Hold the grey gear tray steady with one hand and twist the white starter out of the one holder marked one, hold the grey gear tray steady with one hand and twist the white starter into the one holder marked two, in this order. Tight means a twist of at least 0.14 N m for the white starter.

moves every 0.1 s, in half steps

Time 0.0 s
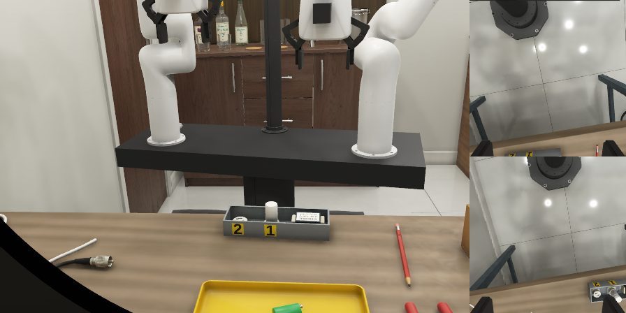C519 R476524496500600500595500469089e445475597 L548540488500600500595500470089e631482555

R500500500500500500460 L500500500500500500495
R496506491500512500460 L502504489504492499500
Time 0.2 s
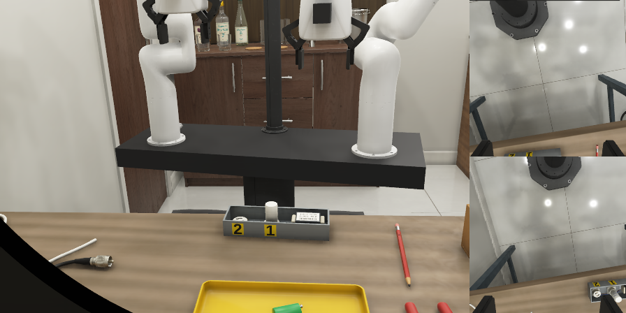C519 R476524496500600500595500469080e445475597 L548540488500600500595500470086e631482555

R491516475500534500460 L505510473510482498500
R483530456500558500472 L507520452518468497500
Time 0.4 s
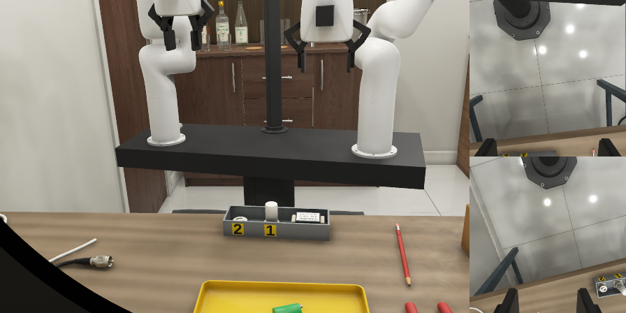C519 R475526493500600500590500456045e445476595 L548541485501600504597500477084e628480554

R478540441500578500500 L508528439524456495500
R477544433500590500500 L510534429528448497500
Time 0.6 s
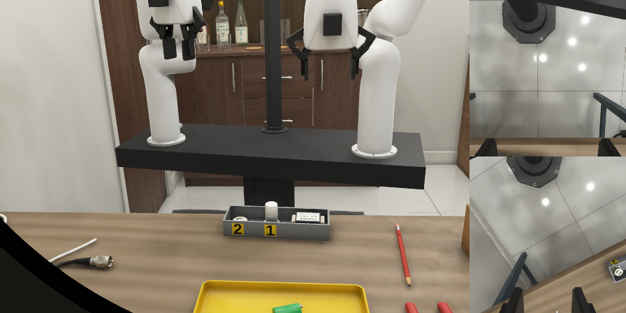C519 R473530487500600500575500434044e446477591 L549544479501599513600500493084e620478552

R474550428500598500500 L511536422531444500500
R474554428500600500500 L511534420529442502500
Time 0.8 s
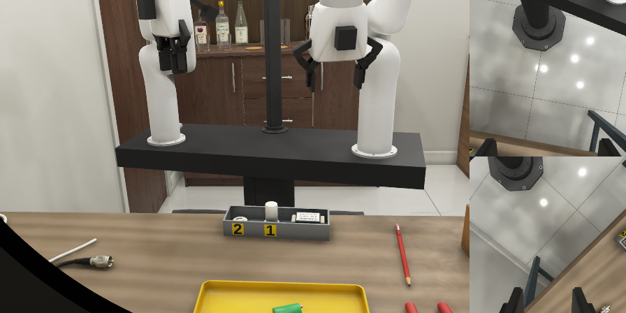C519 R471534482500600501556501417044e446479585 L550547473499598521600500506084e606475550

R478552429498602500500 L507530419528442507500
R478556429498602500500 L500534418526444509500
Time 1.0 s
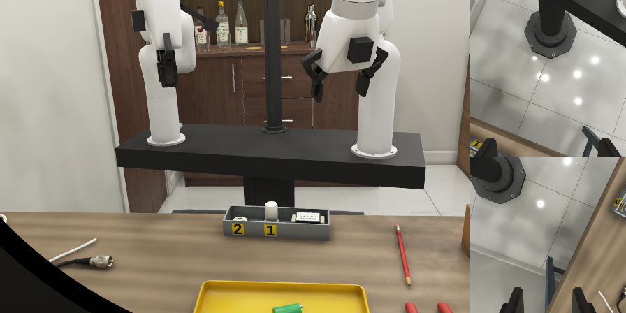C519 R468540474500600501517501401044e447482579 L550550464491595530595500530084e584476549

R478556429498602500500 L501542414527442513500
R482558428498602500500 L502550418528442517500
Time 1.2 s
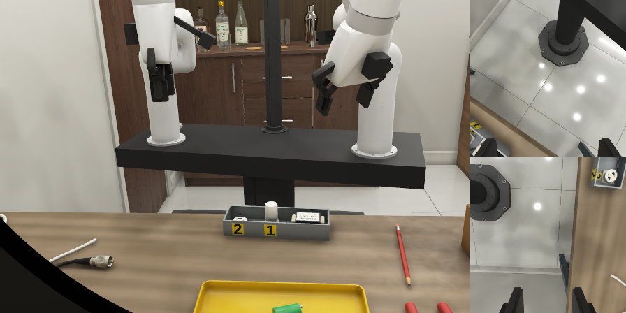C519 R466546466500600500483500401044e448485573 L551555455481591536588499548084e570483540

R482560430500600500500 L501550420526442519500
R485560434500600500500 L495550423525442522500
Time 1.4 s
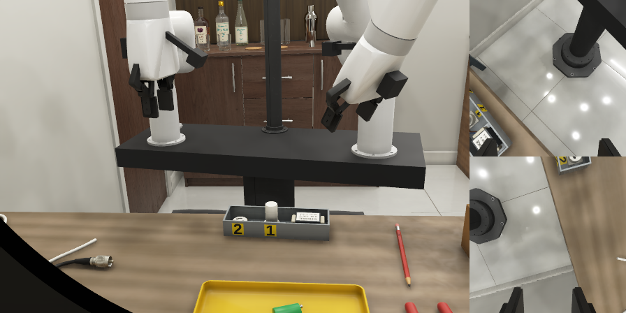C519 R465551460500600501451501413044e449490567 L550559448469587538577500563084e567489530

R485562434498602500500 L491552422523442524500
R488566437498600500500 L488552427521442526500e511546431
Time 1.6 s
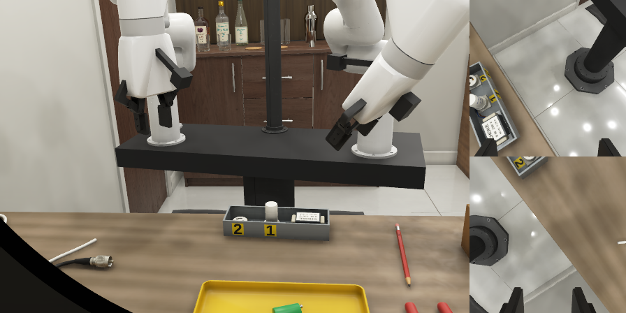C519 R463558454500600500425500434044e450495561 L549564440455581538564500577084e567494522

R494568436498602500500 L484554428518440527500e512540445
R495570442500598500500 L479556435516442528500e509530462
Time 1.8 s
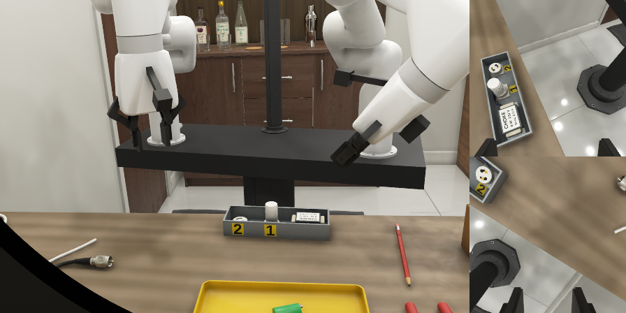C519 R462564447500600500407500463044e451502555 L548569433442575532548500588084e568498516

R498568449500592500500 L475556444512446528500e506520476
R502558459498578500500 L473550456509452525500
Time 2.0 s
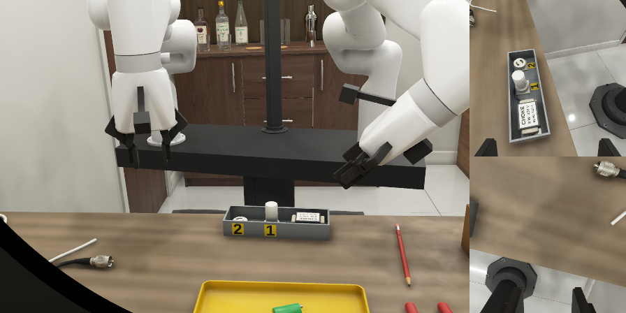C519 R462569444500600501401500486044e452510550 L546573429433570527536499593084e568501512

R506550466498564500500 L474542470504460522500
R504534479498544500500 L480528483503474514500
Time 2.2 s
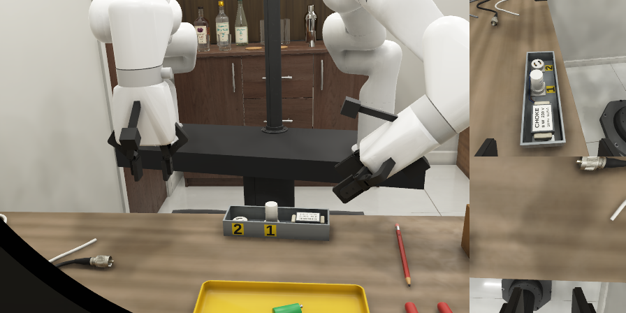C519 R463575440500600500401500513044e452515546 L543579425424563517521500598084e568502512

R500516490 L491514494502486508500
hold
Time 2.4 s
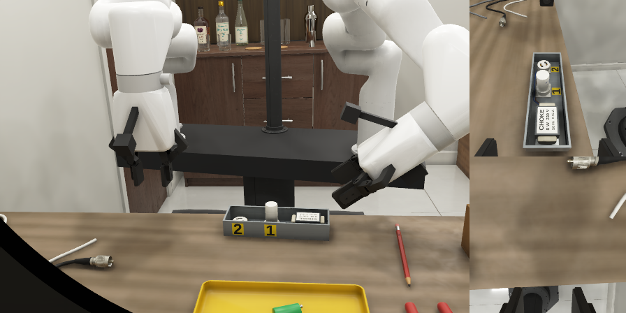C519 R463576439500600500402500518044e453518545 L542579425423562515518499598084e568502512

hold
hold
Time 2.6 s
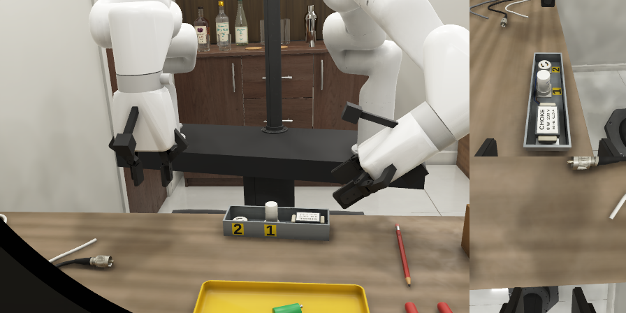C519 R463576439500600500402500518044e453517545 L543580425422561514517499598084e568502512

hold
R502498500
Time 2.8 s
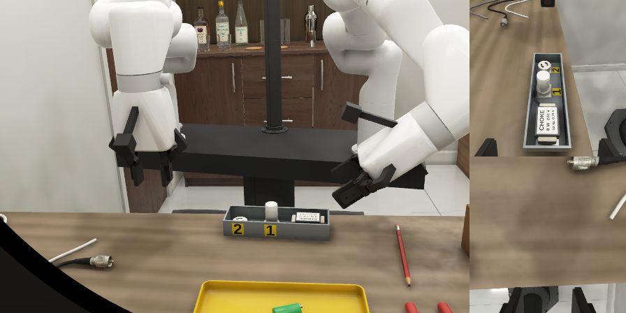C519 R463576439500600500402500517044e453517546 L542579425422561514517499598084e568502512

L498500502
R500498500
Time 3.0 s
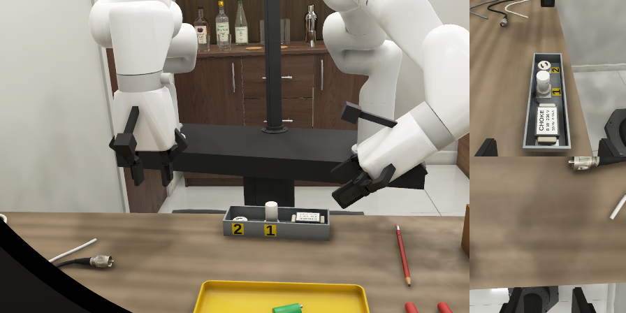C519 R463576439500600500402500517044e453517545 L542579425422561514517499598084e568501512

hold
hold
L500500500
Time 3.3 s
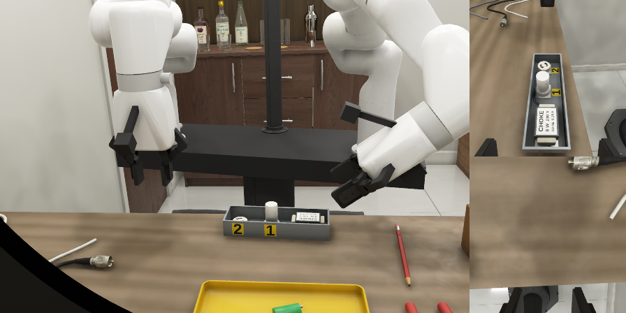C519 R463576439500600500402500517044e453517545 L542579425422561514518500598084e568501512

hold
L494506501498500500488
L478524502
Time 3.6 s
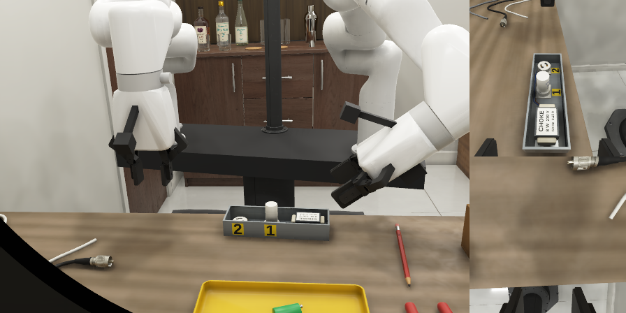C519 R463576439500600500402500517044e453517545 L542580425422562514517500598084e568501512

L462546505
L464562505
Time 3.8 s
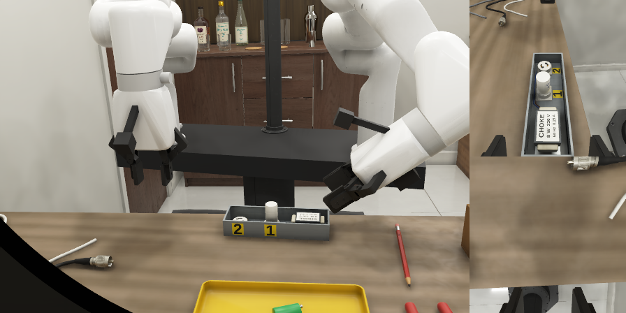C519 R463576439500600500402500517044e453517545 L538583425422561514518500598072e567503512

L482560503
L498542498
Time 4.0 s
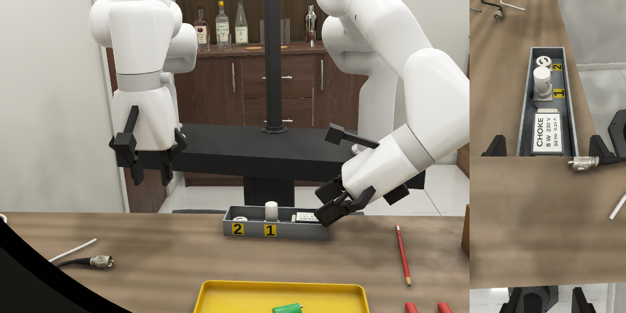C519 R463576439500600500402500517044e453517545 L536590426422562514518500598072e565505511

L498522500500500500468
R500500500 L498506498
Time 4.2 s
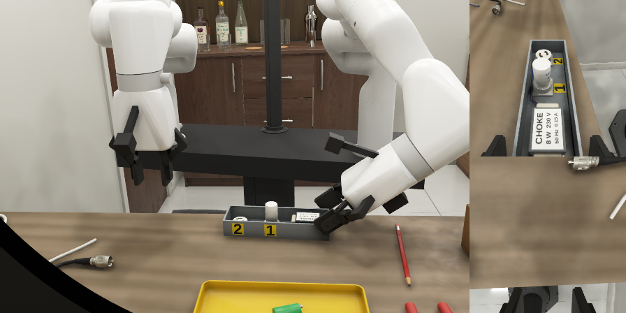C519 R463576439500600500402500517044e453517545 L536592426422561514518500598072e565506510

hold
L502502500
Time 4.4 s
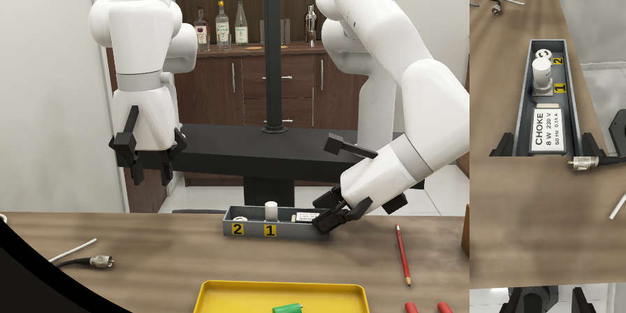C519 R463576439500600500402500517044e453517545 L536592426422561514518500598060e565506510

hold
hold
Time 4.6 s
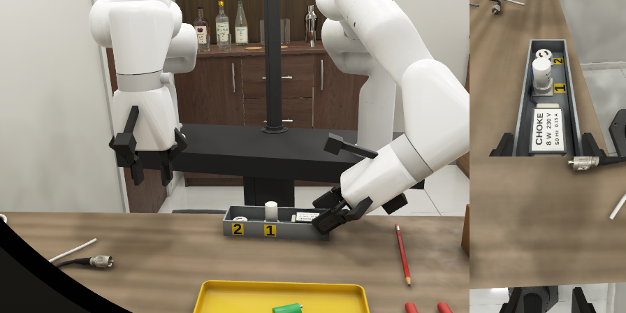C519 R463576439500600500402500517044e453517545 L536592426422561514518500598060e565506510

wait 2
L479502506e485502509
L453502511
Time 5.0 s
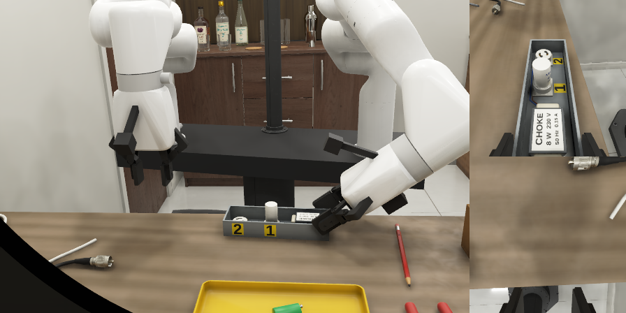C519 R463576439500600500402500517044e453517545 L536592426422561514518500598060e565506510

L416502521
L397502524
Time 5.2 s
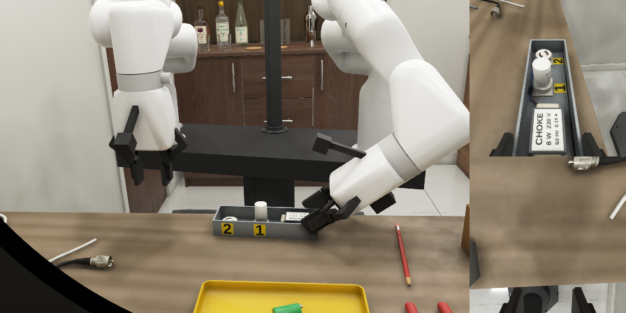C519 R463576439500600500402500517044e453517545 L529592427422561514517500599060e562506512

L387502528e463498532
L385502529e461502532
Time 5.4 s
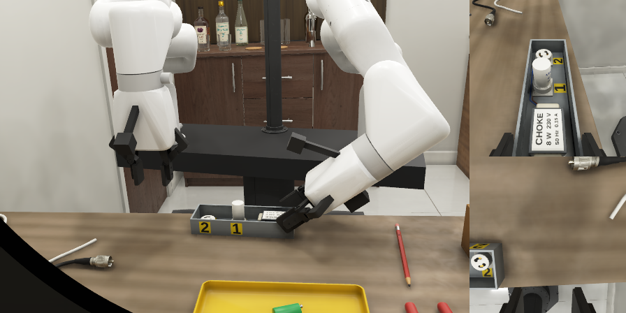C519 R463576439500600500402500517044e453517545 L522592429422561514518500598060e559505515

L381502529
L383502529
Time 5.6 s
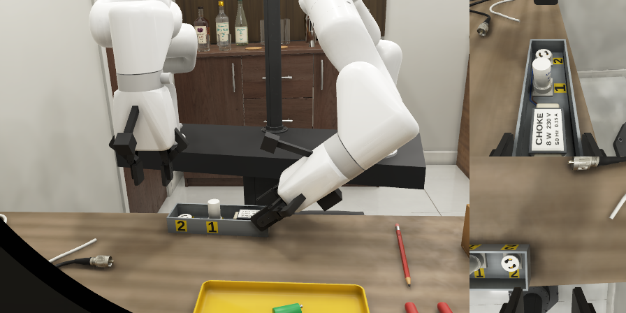C519 R463576439500600500402500517044e453517545 L508592432422562514517500598060e556505518

L389502528
L399502526
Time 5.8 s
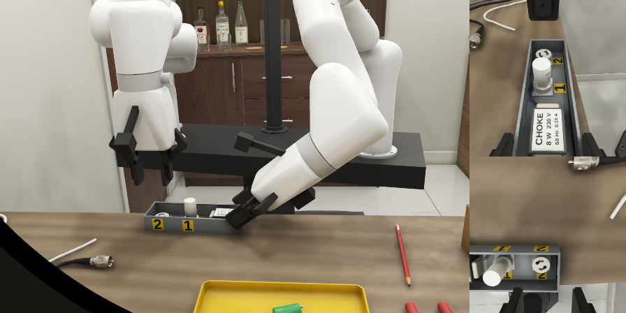C519 R463576439500600500402500517044e453517545 L498592434422562514517500598060e553506520

L414502521e473514518
L434502517
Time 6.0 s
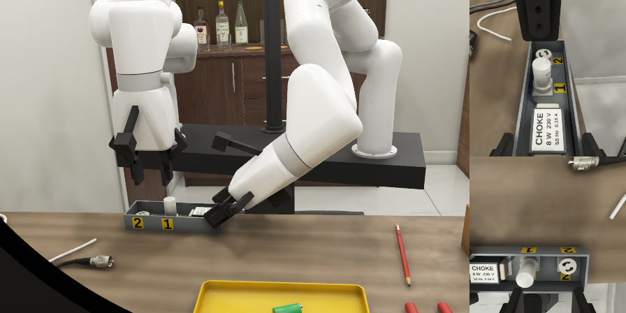C519 R463576439500600500402500517044e453517545 L489592436422562514518500598060e551507522

L461502510
hold
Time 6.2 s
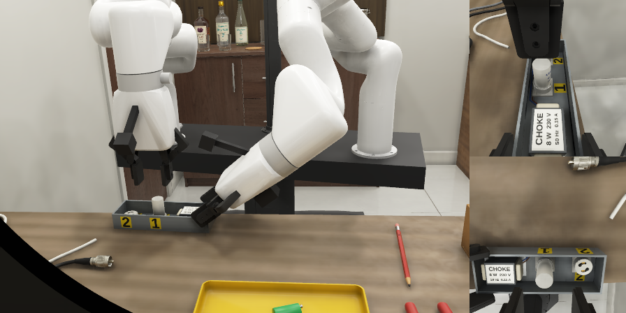C519 R463576439500600500402500517044e453517545 L484592437422562514517500598060e549508523

hold
hold
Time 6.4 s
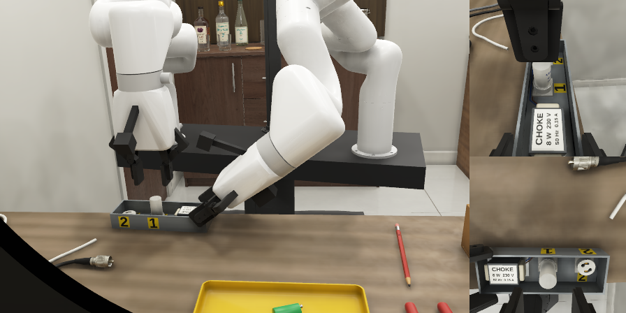C519 R463576439500600500402500517044e453517545 L484592437422562514518500598060e549508523

R500524502500502500490
R500548502
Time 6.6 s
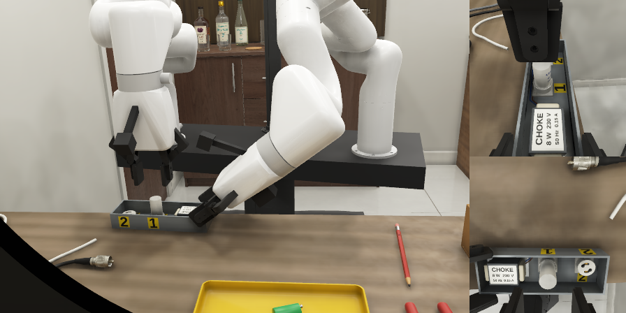C519 R463577439500600499402500518041e453517546 L484592437422562514518500598060e549508523

R501562504 L498502500
R500554500
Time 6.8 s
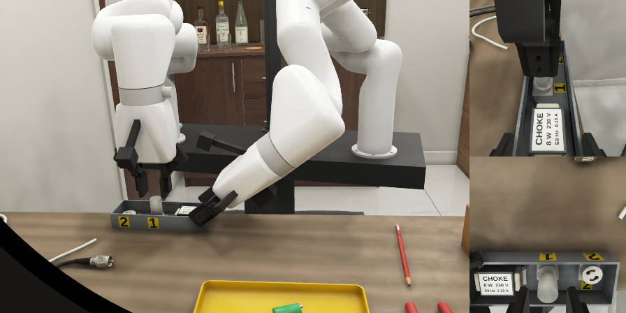C519 R463583440500600500402500518034e453517546 L484592437422562514518500598060e549508523

R502532498
R502520500500500500466
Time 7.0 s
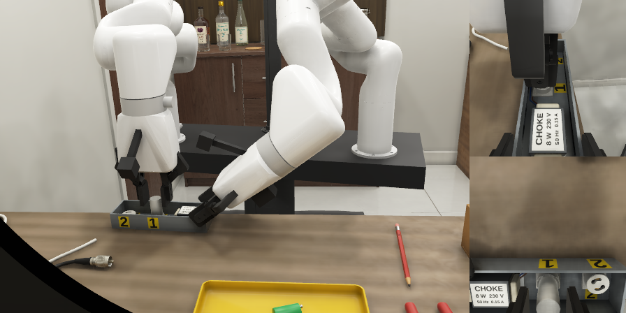C519 R463587439500600500402500518034e453517546 L484592437422562514518500598060e549508523

hold
hold
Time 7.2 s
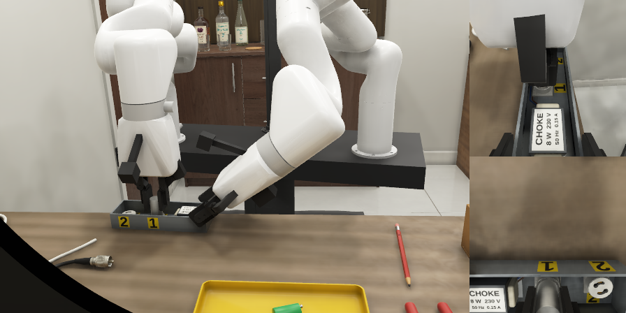C519 R463588440500600500402500518020e454517546 L484592437422562514518500598060e549508523

hold
hold
hold
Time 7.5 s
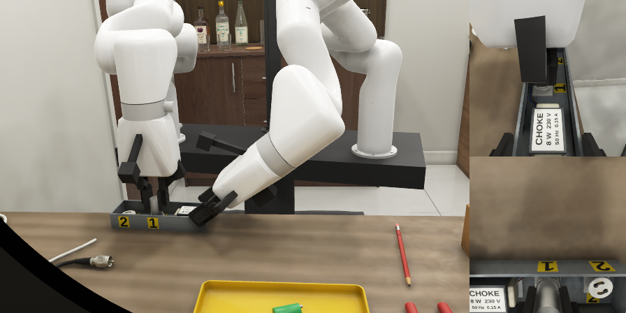C519 R463588440500600500402500518019e454517546 L484592437422562514518500598060e549508523

R502498500500462498500 L500504500
R502498500500422498500
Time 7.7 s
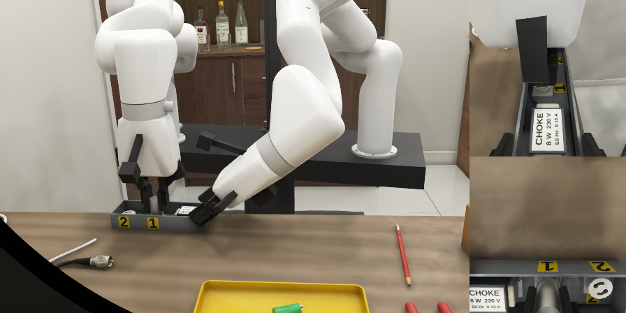C519 R463588440500600500401500512019e453517546 L484592437422562514518500598060e549508523

R502498500500390498500
R502500500500382500500
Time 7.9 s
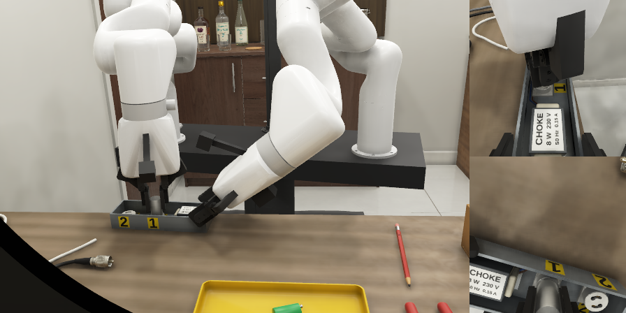C519 R463588440500600500403500477019e452517546 L484592437422562514518500598060e549508523

R502500500500386498500
R502500500500402498500
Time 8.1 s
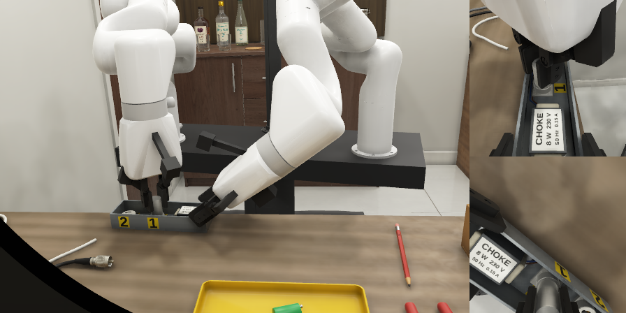C519 R463588440500600500419500442019e451517546 L484592437422562514518500598060e549508523

R502500500502430500500e500504498
R502500500502462500500
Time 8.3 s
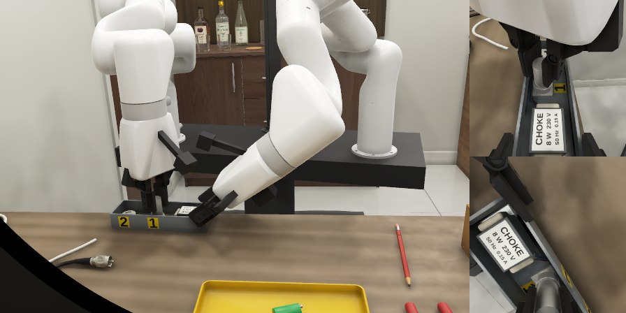C519 R463588440500600500437500422019e450517545 L484592437422562514518500598060e549508523

R502498500500490500500
R502498500500504498500
